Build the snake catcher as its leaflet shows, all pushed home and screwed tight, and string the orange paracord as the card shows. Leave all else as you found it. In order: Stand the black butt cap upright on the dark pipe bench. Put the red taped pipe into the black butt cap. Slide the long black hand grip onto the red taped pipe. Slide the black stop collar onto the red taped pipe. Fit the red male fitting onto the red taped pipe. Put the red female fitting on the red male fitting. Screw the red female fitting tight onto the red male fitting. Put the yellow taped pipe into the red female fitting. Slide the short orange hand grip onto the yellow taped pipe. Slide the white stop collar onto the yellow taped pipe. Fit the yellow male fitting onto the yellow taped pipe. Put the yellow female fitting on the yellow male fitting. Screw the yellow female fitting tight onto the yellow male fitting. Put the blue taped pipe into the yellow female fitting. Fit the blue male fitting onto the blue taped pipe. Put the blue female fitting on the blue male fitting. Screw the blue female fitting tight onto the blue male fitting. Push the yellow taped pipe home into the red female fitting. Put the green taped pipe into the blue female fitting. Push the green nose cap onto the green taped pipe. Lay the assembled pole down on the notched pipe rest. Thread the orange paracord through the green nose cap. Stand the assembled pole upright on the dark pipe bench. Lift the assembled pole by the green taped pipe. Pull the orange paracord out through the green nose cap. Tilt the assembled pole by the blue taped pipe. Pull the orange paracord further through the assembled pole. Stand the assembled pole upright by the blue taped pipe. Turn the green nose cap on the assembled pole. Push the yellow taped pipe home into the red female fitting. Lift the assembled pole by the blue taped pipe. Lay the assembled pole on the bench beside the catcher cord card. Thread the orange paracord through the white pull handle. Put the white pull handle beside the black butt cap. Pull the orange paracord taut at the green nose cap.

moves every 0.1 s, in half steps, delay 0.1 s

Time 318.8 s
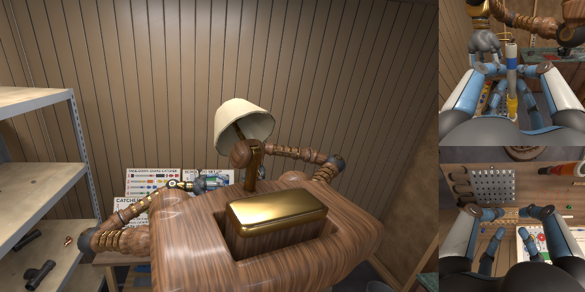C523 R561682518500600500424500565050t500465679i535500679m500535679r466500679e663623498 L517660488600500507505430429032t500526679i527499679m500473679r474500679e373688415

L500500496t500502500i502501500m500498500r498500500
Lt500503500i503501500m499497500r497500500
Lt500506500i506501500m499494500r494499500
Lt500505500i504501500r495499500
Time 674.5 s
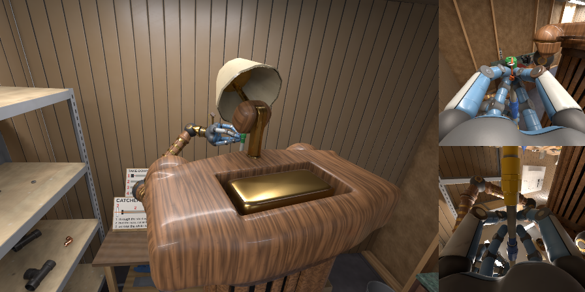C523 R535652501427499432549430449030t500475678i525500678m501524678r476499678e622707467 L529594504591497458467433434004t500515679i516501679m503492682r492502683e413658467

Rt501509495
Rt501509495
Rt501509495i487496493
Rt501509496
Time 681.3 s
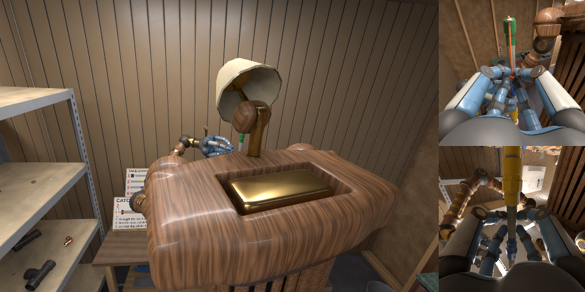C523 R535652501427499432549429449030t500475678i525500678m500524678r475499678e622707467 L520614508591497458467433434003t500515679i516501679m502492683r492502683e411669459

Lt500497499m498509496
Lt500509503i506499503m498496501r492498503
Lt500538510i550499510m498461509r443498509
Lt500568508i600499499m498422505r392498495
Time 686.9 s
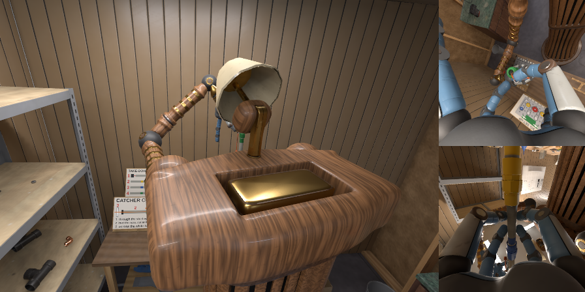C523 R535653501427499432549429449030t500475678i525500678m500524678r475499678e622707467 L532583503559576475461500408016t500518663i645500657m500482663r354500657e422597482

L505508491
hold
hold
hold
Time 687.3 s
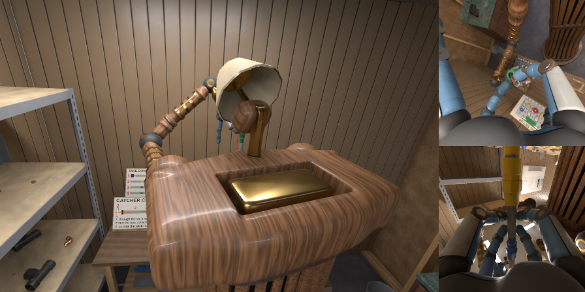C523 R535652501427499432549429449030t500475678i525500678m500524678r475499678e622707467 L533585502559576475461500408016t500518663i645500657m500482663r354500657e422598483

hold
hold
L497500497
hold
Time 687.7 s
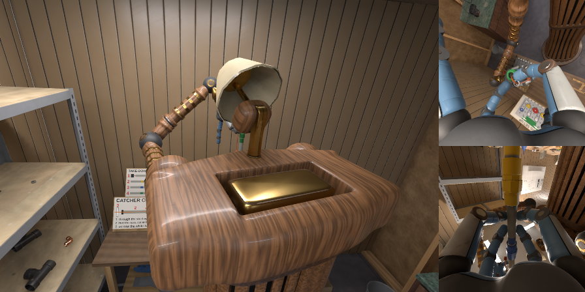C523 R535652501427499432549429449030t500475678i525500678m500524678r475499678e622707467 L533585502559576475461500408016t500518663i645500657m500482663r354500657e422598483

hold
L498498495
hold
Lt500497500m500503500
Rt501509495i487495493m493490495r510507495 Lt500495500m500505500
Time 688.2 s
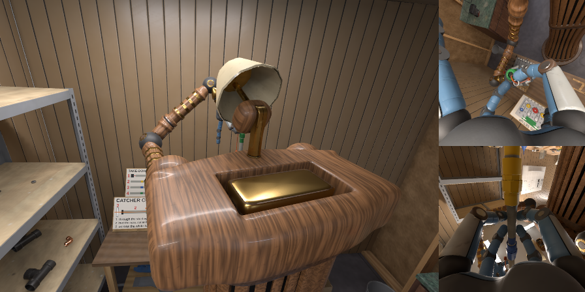C523 R535652501427499432549429449030t500475678i525500678m500524678r475499678e622707467 L533585502559576475461500408016t500518663i645500657m500482663r354500657e422599483

Lt500495500
Lt500495500m500505500
Lt500495500m500505500
Lt500495500m500505500
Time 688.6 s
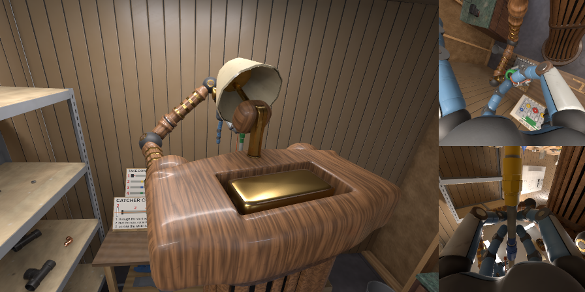C523 R535652501427499432549429449030t500475678i525500678m500524678r475499678e622707467 L533585502559576475461500408005t500512663i645500657m500487663r354500657e422599483

Lt500495500m500505500
Lt500495500m500506501
Lt500494499m500507500
Rt501509496 Lt500498498m500504497
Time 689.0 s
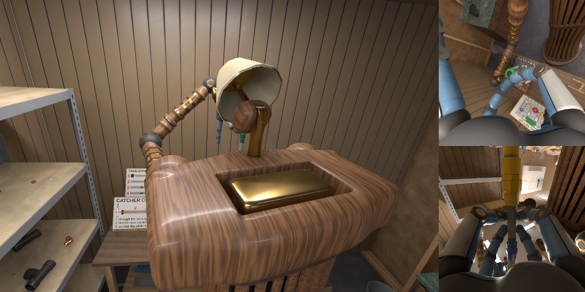C523 R535653501427499432549429449030t500475678i525500678m501524678r476499678e622707467 L533585502559576475461500408000t500508665i645500657m500491665r354500657e422599483

Lt500495495i499500501m500508494r503500503
Lt500494494i496500504m500509493r506500505
Li494500505r508500506
Li492500506r508500506
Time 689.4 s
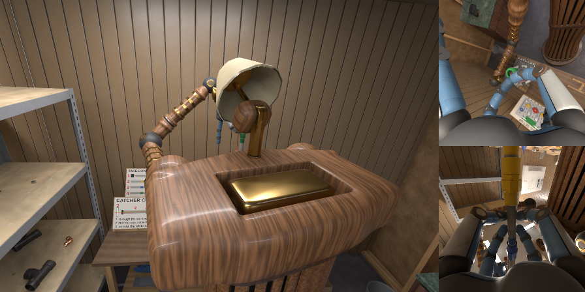C523 R535653501427499432549429449030t500475678i525500678m501524678r476499678e622707467 L533585502559576475461500408000t500508664i645500658m500492665r356500659e422599483

Li492500506r508500506
Li492500506r507500505
Li493500505r508500505
Li492500505r508500505
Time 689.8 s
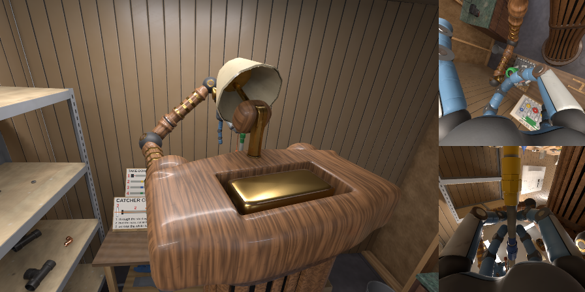C523 R535653501427499432549429449030t500475678i525500678m501524678r476499678e622707467 L533585502559576475461500408000t500508664i634500666m500493665r367500667e422599483

Li492500505r507500504
Lr505500503
Li495500503r505500503
Li495500503r504500503
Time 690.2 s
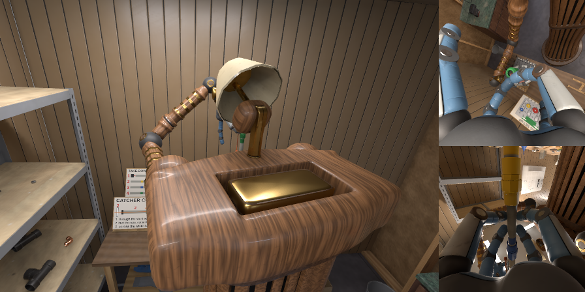C523 R535653501427499432549429449030t500475678i525500678m501524678r476499678e622707467 L533585502559576475461500408000t500508664i627500671m500493665r374500671e422599483

Li495500503r504500502
L498494495
L496490495
L495484498t500494496m500507495r499500500
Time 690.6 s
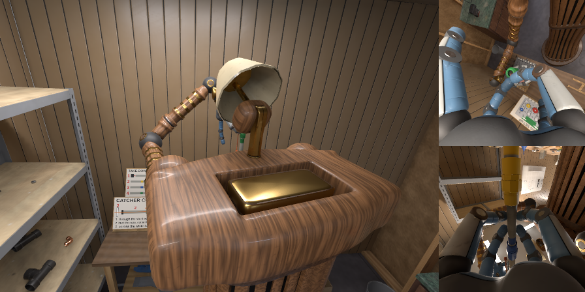C523 R535652501427499432549429449030t500475678i525500678m501524678r476499678e622707467 L533584502559576475461500408000t500508664i621500674m500493665r379500674e422598483

L495480498t500495497i504500498m500506497r496500498
L496478495i507500496r494500497
L498478495i508500496m500506496r493500496
L498480496i506500496r494500497
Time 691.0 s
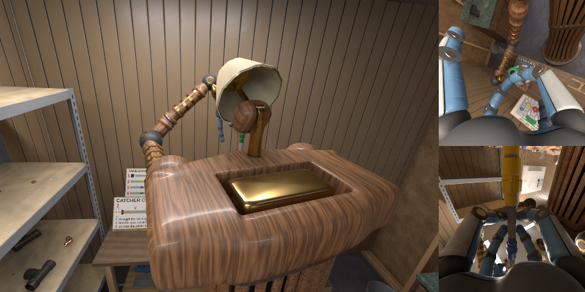C523 R535652501427499432549429449030t500475678i525500678m501524678r476499678e622707467 L532580503559576475461500408000t500508665i625500672m500492666r375500672e423595483

L498484496i504500498r495500498
L498486495i502500498r497500498
L498490495i502500499
hold
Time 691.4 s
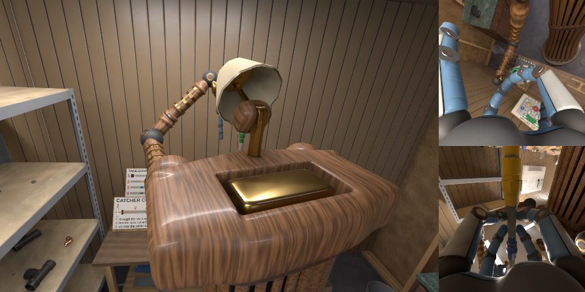C523 R535652501427499432549429449030t500475678i525500678m501524678r476499678e622707467 L532577503559576475461500408000t500508665i630500669m500492665r369500669e424593483

hold
hold
hold
hold
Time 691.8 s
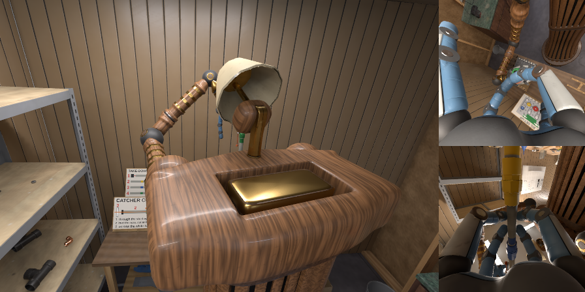C523 R535652501427499432549429449030t500475678i525500678m501524678r476499678e622707467 L532577503559576475461500408000t500508665i631500669m500492665r369500669e424593483

hold
hold
hold
hold
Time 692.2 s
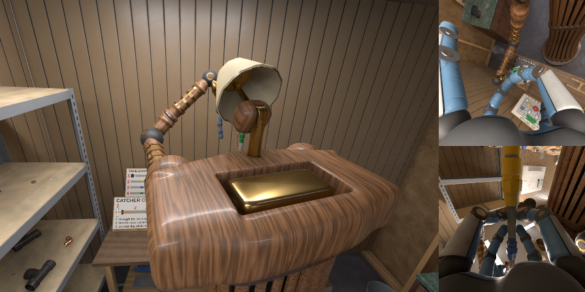C523 R535652501427499432549429449030t500475678i525500678m501524678r476499678e622707467 L532577503559576475461500408000t500508665i631500669m500492665r369500669e424593483

hold
L497494497
R499498498 L497490499
R501496502500502500500 L500486500500498500500
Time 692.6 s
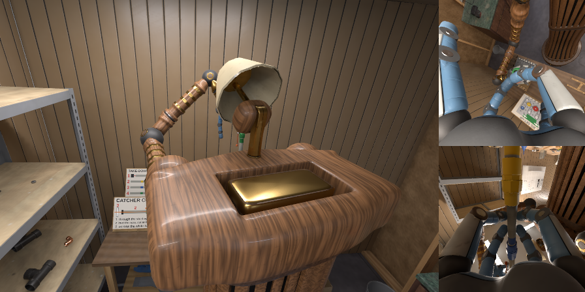C523 R535652501427499432549429449030t500475678i525500678m501524678r476499678e622707467 L532576503559576475461500408000t500508665i631500669m500492665r369500669e424593483

R504496505500504500500 L503482503500496500500e506484499
R505498506500506500500 L504478505501496497500e506482499
R506498508500506500500 L505476506501496497500e509484500
R507496510500506500500 L507474510499494498500e512482501
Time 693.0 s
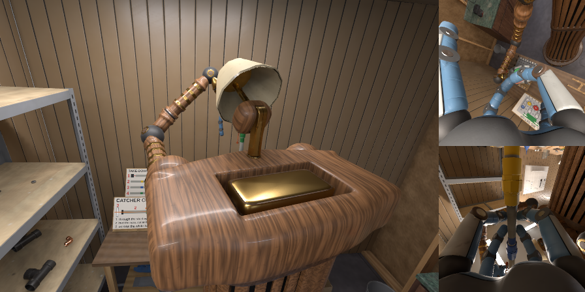C523 R536652504425498434547429447030t500475678i525500678m501524678r476499678e623707466 L533572505561576476463500407000t500508665i631500669m500492665r369500669e425590482

R508496512500508500500 L508472514499494498500
R509496516500510500500 L509472516501494497500
R511496519500510500500 L510474517501494497500
R512496523500512500500 L512476521501492497500
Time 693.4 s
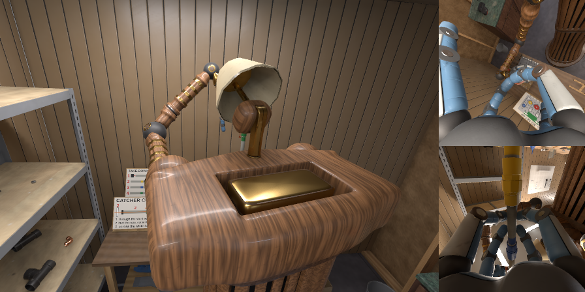C523 R539652508421498439544429445030t500475678i525500678m501524678r476499678e624707466 L535566509562575478467500406000t500508665i631500669m500492665r369500669e428585483

R512498523500514500500 L511482524500492496500
R509498525500514500500e513494501 L509488525500492496500
R507498525502512499500 L508492527499490498500
R505500526502514499500 L504496529499490498500
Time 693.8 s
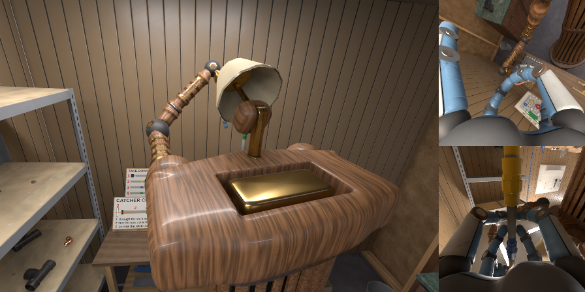C523 R541652514415498447538429441030t500475678i525500678m501524678r476499678e626706465 L538563516565574482473500404000t500508665i631500669m500492665r369500669e431583483

R501500528500514500500 L501500528500492496500
R500502529500514500500 L497504528500492496500
R495504528500514500500 L493506529500490496500
R492504530500514500500 L490506533500490496500e496504500
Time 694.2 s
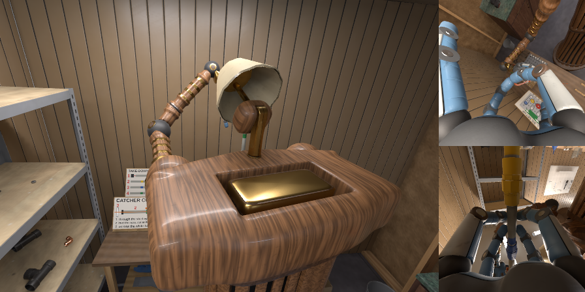C523 R542653523409499458531429436030t500475678i525500678m501524678r476499678e626706464 L539564524568572486480499402000t500508665i631500669m500492665r369500669e432583484

R487506530500512500500 L488506532501490497500
R487506530500512500500 L485508531501490497500
R487508530500514500500e502498505 L485510531501492497500
R486508528500514500500 L485510531501492497500
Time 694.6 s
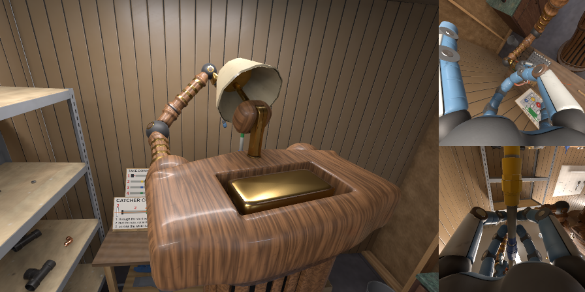C523 R539655530406499465526429434030t500475678i525500678m501524678r476499678e625706465 L537566532570570490486500401000t500508665i631500669m500492665r369500669e431584484

R488508527500512500500 L487510530501492497500
R486508524500510500500 L487510525501492497500
R486510522500508500500 L487510519501492497500
R486512517500508500500 L487512515501494497500
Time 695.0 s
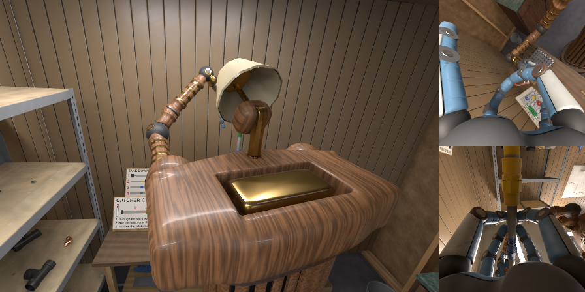C523 R537658537404498472521429432030t500475678i525500678m501524678r476499678e625707465 L534568539572569494492500400000t500508665i631500669m500492665r369500669e430586484

R490512511 L488514512501494497500
R491510509502504499500 L491512509501494497500
R492510508 L492510506501494497500
R494508505500504500500t501509496i487494494m492489495 L494508505
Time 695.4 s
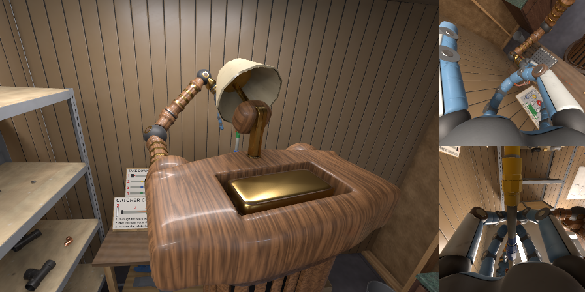C523 R534661541403499476518430431030t500475678i525500678m500524678r476499678e623707465 L532571543574567497496500400000t500508665i631500669m500492665r369500669e428590484

R495504502t501509496 L495506502500498500500e497502499
R496500500t501509496 L496504500500498500500
R497500499t501509495m492489494
Rt501509495
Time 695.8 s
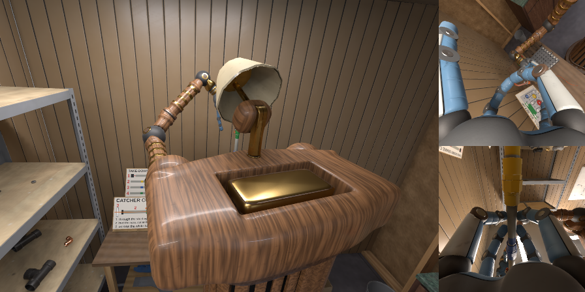C523 R534663542403499477517429431030t500475678i525500678m500524679r476499678e622707465 L531573545574567499498500400000t500508665i631500669m500492665r369500669e426590483

hold
Rt501509496
hold
hold
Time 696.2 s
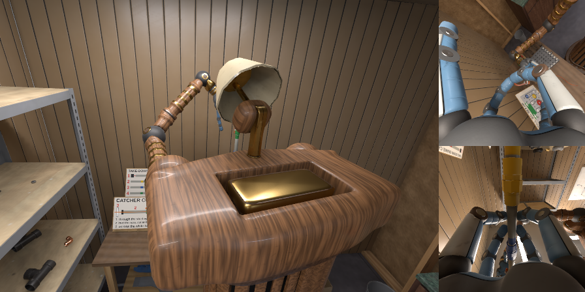C523 R534663542403499477517429431030t500475678i525500678m500524678r476499678e622707465 L532573545574567499498500400000t500508665i631500669m500492665r369500669e426591483

hold
R498496495t501509495
R496494495t501509495
Rt501509495
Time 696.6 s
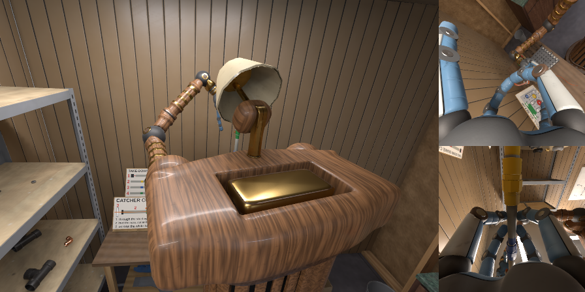C523 R534662542403499477517429431030t500475678i525500678m500524678r476499678e622707465 L532573545574567499498500400000t500508665i631500669m500492665r369500669e426591483

Rt501509496
hold
hold
hold
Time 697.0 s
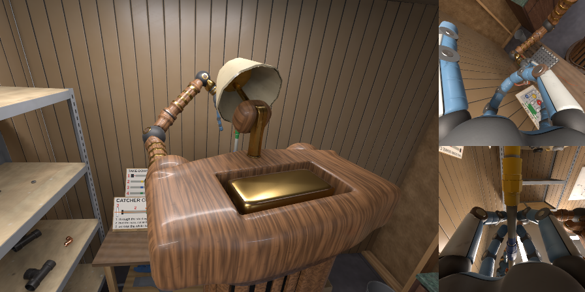C523 R533662542403499477517429431030t500475678i525500678m500524678r476499678e622707465 L532573545574567499498500400000t500508665i631500669m500492665r369500669e426591483

Rt501509495
Rt501509495
Rt501509495
Rt501509496
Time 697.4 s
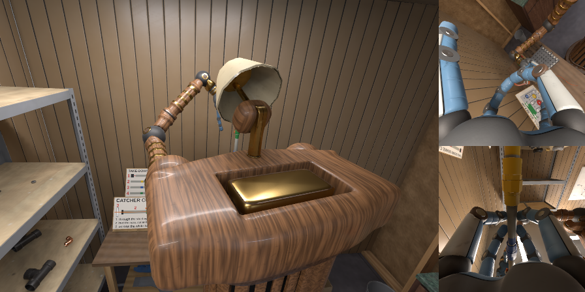C523 R533662542403499477517429431030t500475678i525500678m500524678r476499678e622707465 L532573545574567499498500400000t500508665i631500669m500492665r369500669e426591483

hold
hold
Rt501509496
Rt501509495i487494493
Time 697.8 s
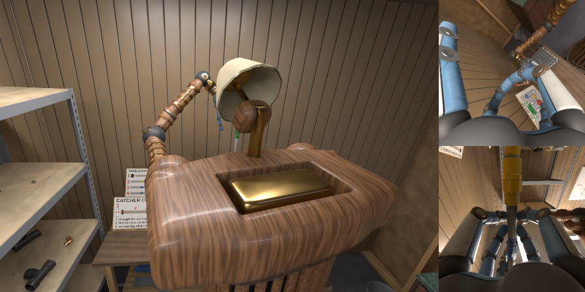C523 R533662542403499477517429431030t500475678i525500678m500524678r476499678e622707465 L532573545574567499498500400000t500508665i631500669m500492665r369500669e426591483

Rt501509495
Rt501509495
Rt501509496
hold
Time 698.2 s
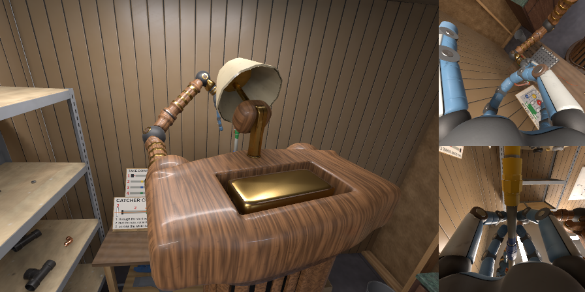C523 R533662542403499477517429431030t500475678i525500678m500524678r476499678e622707465 L532573545574567499498500400000t500508665i631500669m500492665r369500669e426591483

hold
Rt501509496
Rt501509496
Rt501509496m493489495
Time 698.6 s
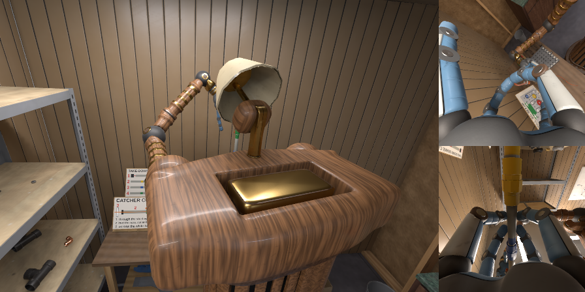C523 R533662542403499477517429431030t500475678i525500678m500524678r476499678e622707465 L532573545574567499498500400000t500508665i631500669m500492665r369500669e426591483

Rt501509496
Rt501509496
Rt501509495
hold
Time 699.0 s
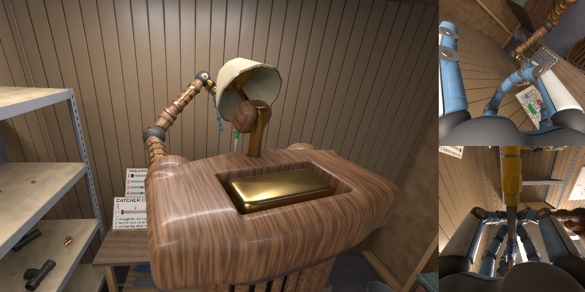C523 R533662542403499477517429431030t500475678i525500678m500524678r476499678e622707465 L532573545574567499498500400000t500508665i631500669m500492665r369500669e426591483

hold
hold
hold
hold
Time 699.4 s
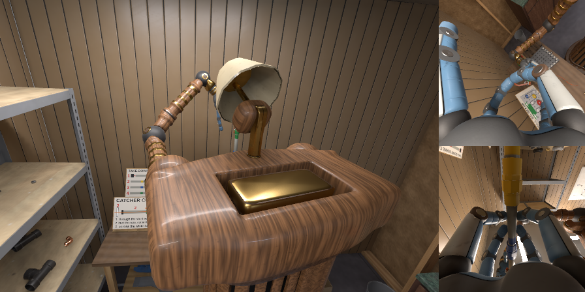C523 R533662542403499477517429431030t500475678i525500678m500524678r476499678e622707465 L532573545574567499498500400000t500508665i631500669m500492665r369500669e426591483

hold
hold
Rt501509496
hold
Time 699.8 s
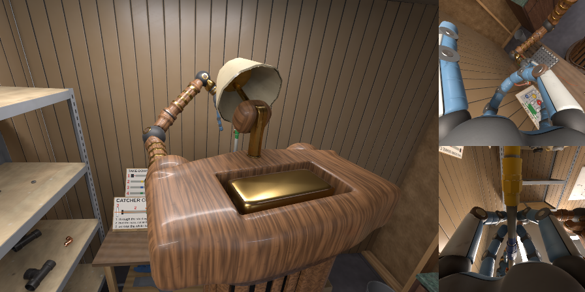C523 R533662542403499477517429431030t500475678i525500678m500524678r476499678e622707465 L532573545574567499498500400000t500508665i631500669m500492665r369500669e426591483

hold
Rt501509496
Rt501509496
Rt501509495
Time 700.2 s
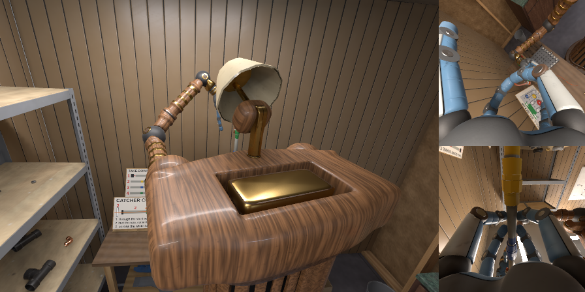C523 R533662542403499477517429431030t500475678i525500678m500524678r476499678e622707465 L532573545574567499498500400000t500508665i631500669m500492665r369500669e426591483

Rt501509495
Rt501509495
Rt501509496
Rt501509496
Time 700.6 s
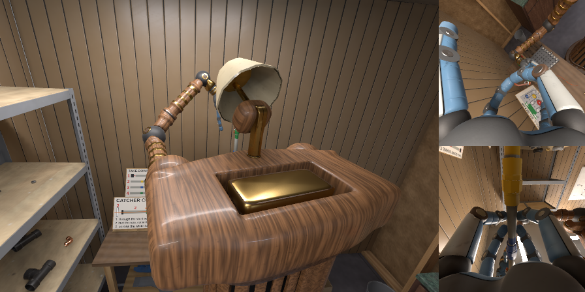C523 R533662542403499477517429431030t500475678i525500678m500524679r476499678e622707465 L532573545574567499498500400000t500508665i631500669m500492665r369500669e426591483

hold
hold
hold
hold
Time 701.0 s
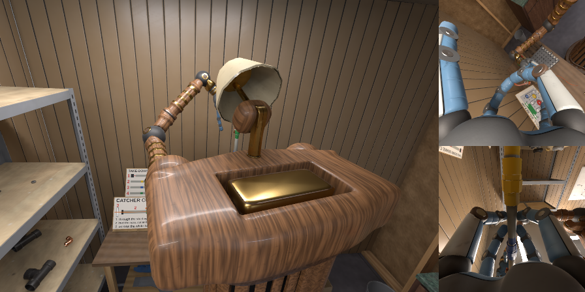C523 R533662542403499477517429431030t500475678i525500678m500524678r476499678e622707465 L532573545574567499498500400000t500508665i631500669m500492665r369500669e426591483

hold
hold
hold
hold
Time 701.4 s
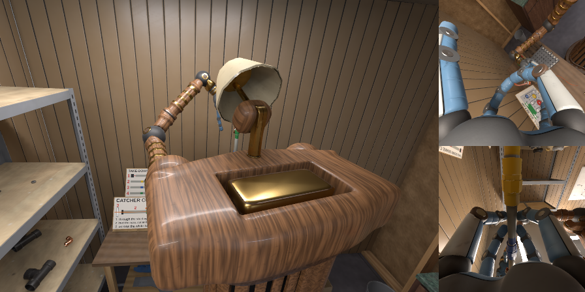C523 R533662542403499477517429431030t500475678i525500678m500524678r476499678e622707465 L532573545574567499498500400000t500508665i631500669m500492665r369500669e426591483

R496498495499500498500 L493498494499498498500
R493498494501500497500 L485498491
R486496493501500497500e509494509 L475500489500496500500
R481496491502500495500 L466500487500494500500
